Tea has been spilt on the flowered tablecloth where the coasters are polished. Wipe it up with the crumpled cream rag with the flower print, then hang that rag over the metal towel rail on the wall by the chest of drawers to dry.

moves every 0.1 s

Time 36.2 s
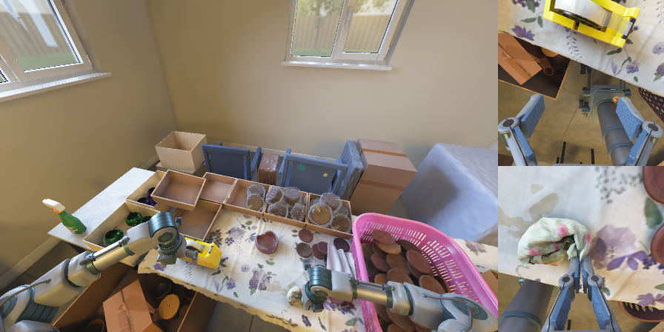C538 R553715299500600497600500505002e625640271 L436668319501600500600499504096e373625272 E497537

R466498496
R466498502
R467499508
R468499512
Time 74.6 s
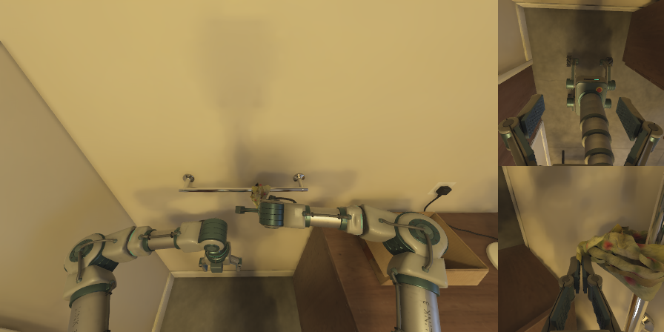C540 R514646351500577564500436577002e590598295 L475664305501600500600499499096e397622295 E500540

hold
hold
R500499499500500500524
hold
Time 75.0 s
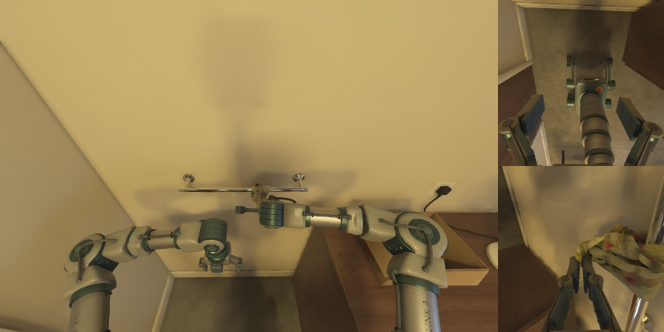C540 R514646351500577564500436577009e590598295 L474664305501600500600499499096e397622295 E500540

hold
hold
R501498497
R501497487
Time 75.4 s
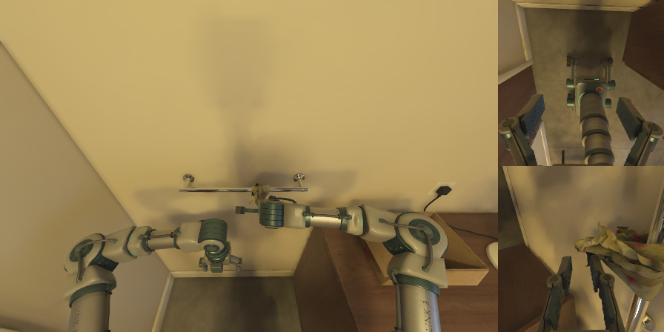C540 R514646350500577564500436577026e590598295 L475664305501600500600499499096e397622295 E500540

R501495477
R502494471
R503493467500500500540
R507492461500500500540
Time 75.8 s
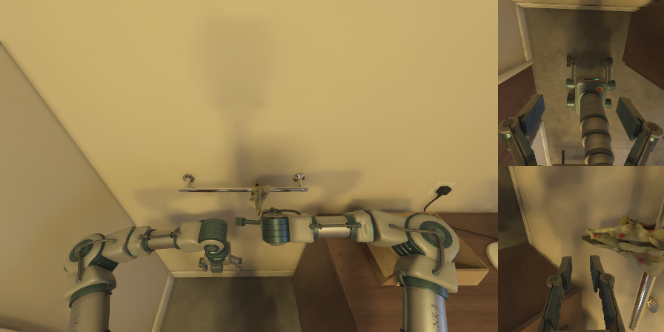C540 R515643338499576564500436576028e593596293 L475664305501600500600499499096e397622295 E500540

R510491456500500500540e511490490
R512491456500500500540e511487488
R511491459499500499540e509489490
R509493468499501499526
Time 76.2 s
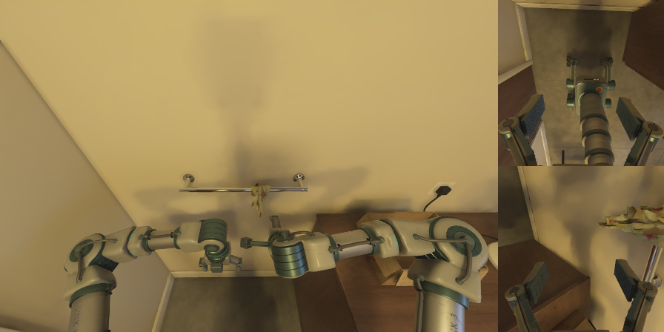C540 R519640320499576565499435576096e598591289 L474664305501600500600499499096e397622295 E500540

R506495478
R503497489
R501498496
hold
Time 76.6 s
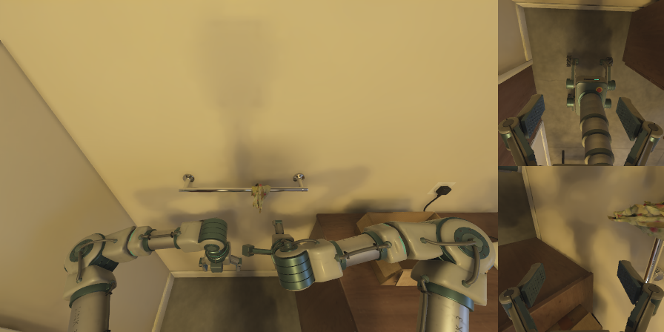C540 R520639316500576564500436576096e599590287 L474664305501600500600499499096e397622295 E500540

hold
hold
hold
hold
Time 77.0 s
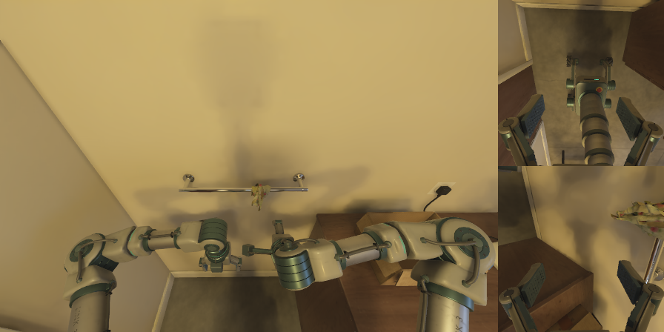C540 R520639316500577564500436577096e599590287 L474664305501600500600499499096e397622295 E500540

hold
hold
hold
hold
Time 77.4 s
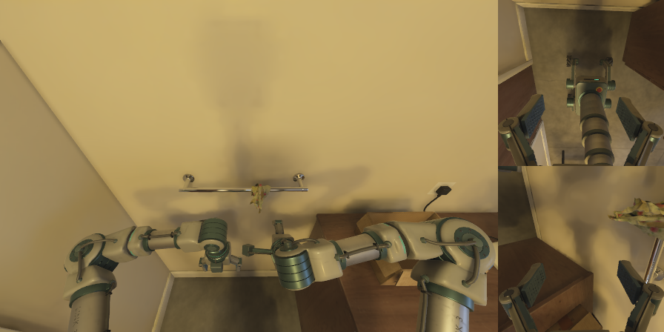C540 R520639316500577564500436577096e599590287 L474664305501600500600499499096e397622295 E500540

hold
hold
hold
hold
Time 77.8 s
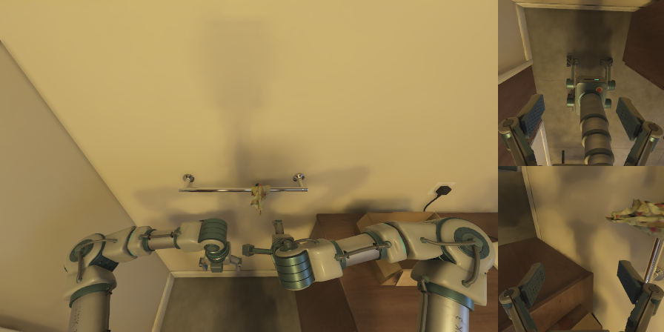C540 R520639316500577564500436577096e599590287 L474664305501600500600499499096e397622295 E500540

hold
hold
hold
hold
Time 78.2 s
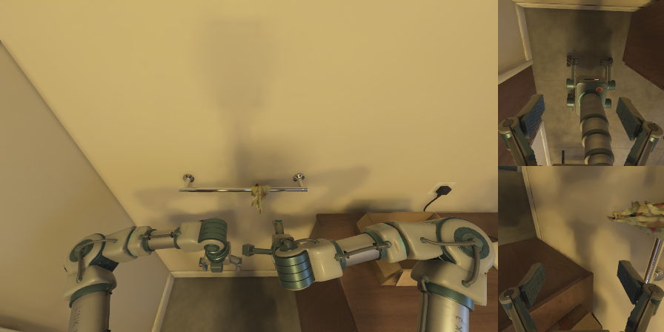C540 R520639316500577564500436577096e599590287 L474664305501600500600499499096e397622295 E500540

hold
hold
hold
hold
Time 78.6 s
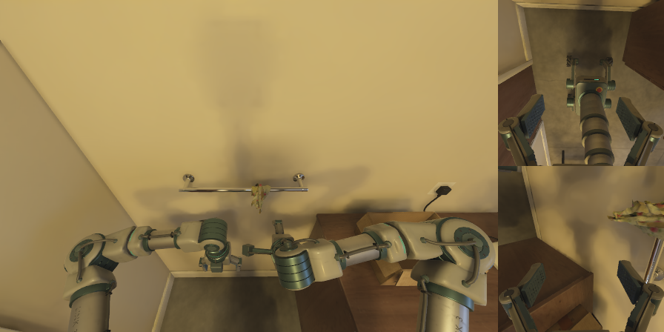C540 R520639316500577564500436577096e599590287 L474664305501600500600499499096e397622295 E500540

hold
hold
hold
hold
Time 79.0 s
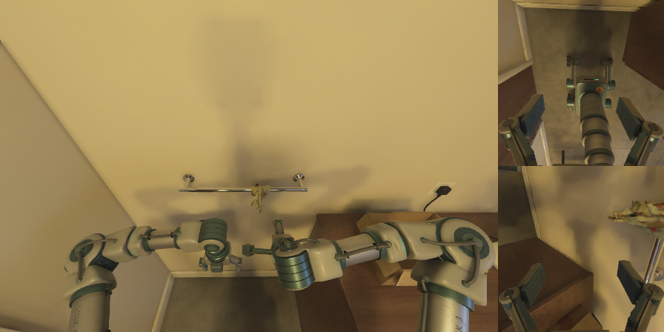C540 R520639316500577564500436577096e599590287 L474664305501600500600499499096e397622295 E500540

hold
hold
hold
hold
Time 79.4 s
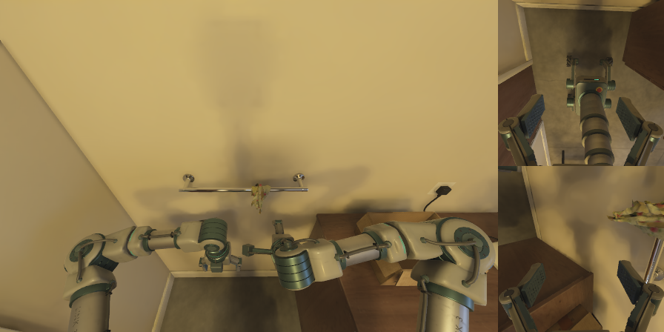C540 R520639316500577564500436577096e599590287 L474664305501600500600499499096e397622295 E500540

hold
hold
hold
